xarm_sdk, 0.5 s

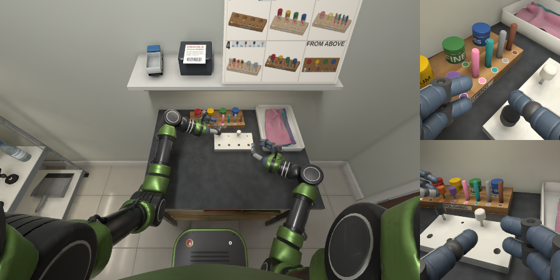R 501 -215 126, 89 32 -31, 34 -94 0, 22, tips 0 -21 146, 12 19 147, -12 19 147. L 634 -27 99, 56 -63 -54, -75 -66 0, 34, tips 0 26 146, 12 -25 146, -12 -25 147. Base. Head 0 57. Camera 103 -1 787, 54 0 -84, 0 -100 0
right.set_servo_cartesian([500.9, -214.6, 125.6, -179.6, -72.0, 19.5])
right.set_gripper_position(151)
right.move_thumb(0.0, -20.7, 146.0)
right.move_index(11.5, 18.7, 146.6)
right.move_middle(-11.5, 19.0, 146.8)
left.set_servo_cartesian([634.1, -26.7, 99.4, 179.7, -57.5, -48.4])
left.set_gripper_position(230)
left.move_thumb(0.0, 26.3, 145.7)
left.move_index(11.5, -25.2, 146.4)
left.move_middle(-11.5, -24.8, 146.8)
base.move(0.0, 0.0, 0.0)
head.move(0.0, 57.3)

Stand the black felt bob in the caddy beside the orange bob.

right.set_servo_cartesian([500.9, -214.5, 125.6, -179.5, -72.0, 19.5])
right.set_gripper_position(154)
right.move_thumb(0.0, -20.8, 146.0)
right.move_index(11.5, 18.8, 146.5)
right.move_middle(-11.5, 19.1, 146.7)
left.set_servo_cartesian([611.1, -43.8, 79.2, 179.8, -58.1, -48.0])
left.set_gripper_position(232)
left.move_thumb(0.0, 25.8, 145.6)
left.move_index(11.5, -25.3, 146.4)
left.move_middle(-11.5, -24.4, 146.7)
base.move(-0.1, 0.1, 0.0)
